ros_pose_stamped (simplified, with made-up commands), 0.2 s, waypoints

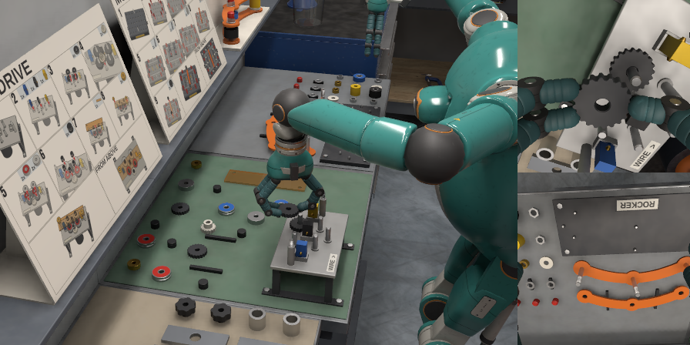R 321 -295 253, 0 0 -100, -1 100 0, 126, tips 0 -75 146, 12 74 147, -12 74 147. L 422 376 126, 0 -1 -100, -92 -39 0, 33, tips 0 26 129, 12 -25 130, -12 -25 130. Base. Camera 216 1522 919, 20 -83 -52, -97 -23 0
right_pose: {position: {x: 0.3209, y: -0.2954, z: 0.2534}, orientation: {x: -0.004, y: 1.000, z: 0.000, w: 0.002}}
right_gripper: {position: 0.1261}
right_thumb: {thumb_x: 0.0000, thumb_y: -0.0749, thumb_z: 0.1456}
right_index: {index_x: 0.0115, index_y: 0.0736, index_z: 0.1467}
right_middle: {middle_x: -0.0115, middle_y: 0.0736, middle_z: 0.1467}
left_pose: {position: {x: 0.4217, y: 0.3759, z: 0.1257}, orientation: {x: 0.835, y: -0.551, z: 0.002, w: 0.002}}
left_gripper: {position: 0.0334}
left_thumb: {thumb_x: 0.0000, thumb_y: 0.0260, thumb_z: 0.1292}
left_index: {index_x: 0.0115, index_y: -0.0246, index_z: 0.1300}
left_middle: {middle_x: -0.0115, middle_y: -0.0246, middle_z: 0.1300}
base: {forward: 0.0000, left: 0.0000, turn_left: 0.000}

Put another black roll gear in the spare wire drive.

right_pose: {position: {x: 0.3209, y: -0.2956, z: 0.2533}, orientation: {x: -0.004, y: 1.000, z: 0.000, w: 0.002}}
left_pose: {position: {x: 0.4053, y: 0.4092, z: 0.1230}, orientation: {x: 0.849, y: -0.528, z: 0.001, w: 0.003}}
left_gripper: {position: 0.0192}
left_thumb: {thumb_x: 0.0000, thumb_y: 0.0213, thumb_z: 0.1277}
left_index: {index_x: 0.0115, index_y: -0.0208, index_z: 0.1287}
left_middle: {middle_x: -0.0115, middle_y: -0.0205, middle_z: 0.1287}
base: {forward: -0.0001, left: 0.0000, turn_left: 0.000}
